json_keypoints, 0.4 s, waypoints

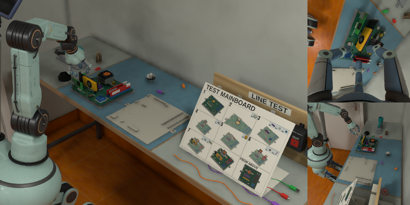R 356 183 160, 36 17 -92, 93 -6 35, 45, tips 0 -31 147, 26 15 147, -26 16 146. Base. Camera -658 -1385 1148, 58 61 -54, 72 -69 0
{"arm": {"points": [312.8, 162.2, 269.8, 325.5, 184.7, 148.2, 386.3, 180.9, 171.3], "thumb": [0.0, -31.1, 146.5], "index": [25.9, 15.1, 146.8], "middle": [-26.4, 15.7, 146.1]}, "base": [0.0, 0.0, 0.000]}

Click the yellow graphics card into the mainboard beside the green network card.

{"arm": {"points": [300.9, 156.6, 269.7, 318.8, 181.5, 149.2, 378.4, 177.2, 174.7], "thumb": [0.0, -30.9, 146.5], "index": [25.6, 14.6, 146.2], "middle": [-26.3, 15.6, 146.2]}, "base": [0.1, 0.1, 0.000]}
